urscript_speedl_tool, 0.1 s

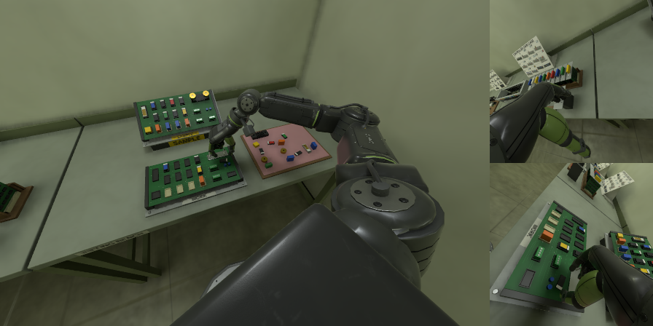R -84 459 421, 1 100 0, -99 1 -14, 24, tips 15 19 124, 15 74 125, 6 43 74, -10 40 66, -21 39 60. L -552 262 33, 1 100 0, 74 -1 -67, 96, tips 15 12 123, 21 -106 124, 4 -106 125, -13 -107 122, -28 -104 102. Base. Head -36 51. Camera 525, 0 77 63, 100 0 0

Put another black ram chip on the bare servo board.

speedl(in_tool([-0.008, 0.010, 0.091, -0.08, 0.00, 0.10]), a=5) # right
rq_move(191) # right
set_thumb([0.000, 0.000, 0.000]) # right
set_index([0.000, 0.000, 0.000]) # right
set_middle([0.000, 0.000, 0.000]) # right
set_ring([0.000, 0.000, 0.000]) # right
set_little([0.000, 0.000, 0.000]) # right
speedl(in_tool([0.000, 0.000, 0.000, 0.00, 0.00, 0.00]), a=5) # left
rq_move(0) # left
set_thumb([0.000, 0.000, 0.000]) # left
set_index([0.000, 0.000, 0.000]) # left
set_middle([0.000, 0.000, 0.000]) # left
set_ring([0.000, 0.000, 0.000]) # left
set_little([0.000, 0.000, 0.000]) # left
set_base([0.000, 0.000, 0.00])
set_head([0.00, 0.00])
